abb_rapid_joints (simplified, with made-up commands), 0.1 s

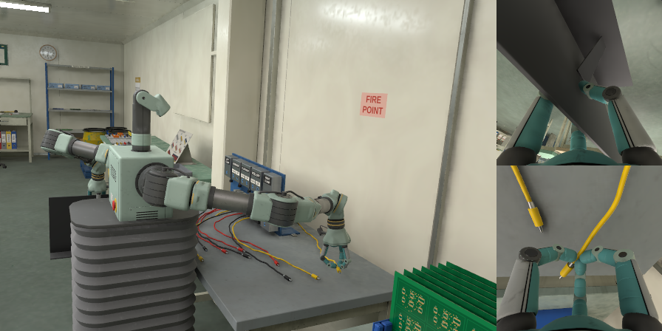R joints 82 31 -85 55 107 -101 81, 656 -316 49, 9 -11 -99, 90 -42 13, 3, tips 0 -13 132, 7 6 132, -5 5 133. L joints 78 147 -107 112 -122 67 -136, -64 678 51, -2 25 -97, 3 -97 -25, 0, tips 0 7 146, 5 -6 146, -4 -6 145. Torso joints 374. Base. Camera -244 -1412 650, 42 89 -18, 91 -42 6
T_ROB_R: MoveAbsJ [81.6,30.7,-84.6,54.7,107.2,-101.4,80.9], v10, fine, tool0;
T_ROB_R: g_MoveTo 2.9;
T_ROB_R: Set_thumb [0.0,-12.6,131.5];
T_ROB_R: Set_index [6.8,5.8,132.4];
T_ROB_R: Set_middle [-4.7,4.9,133.0];
T_ROB_L: MoveAbsJ [78.2,146.9,-106.8,111.7,-122.2,67.4,-136.1], v10, fine, tool0;
T_ROB_L: g_MoveTo 0.0;
T_ROB_L: Set_thumb [0.0,6.8,146.5];
T_ROB_L: Set_index [4.8,-6.1,146.2];
T_ROB_L: Set_middle [-4.1,-6.3,145.1];
Set_torso [374.1];
Set_base [0.0,0.0,0.0];

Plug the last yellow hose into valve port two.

T_ROB_R: MoveAbsJ [81.9,30.7,-84.6,54.6,107.6,-101.9,81.0], v40, fine, tool0;
T_ROB_R: g_MoveTo 0.0;
T_ROB_R: Set_thumb [0.0,-9.3,130.2];
T_ROB_R: Set_index [3.3,1.8,129.1];
T_ROB_R: Set_middle [0.0,0.4,128.7];
T_ROB_L: MoveAbsJ [77.9,147.1,-106.3,112.2,-122.2,67.6,-136.0], v20, fine, tool0;
T_ROB_L: g_MoveTo 57.5;
T_ROB_L: Set_thumb [0.0,-30.7,114.1];
T_ROB_L: Set_index [-34.7,19.9,97.2];
T_ROB_L: Set_middle [33.9,19.7,99.1];
Set_base [0.1,0.1,0.0];
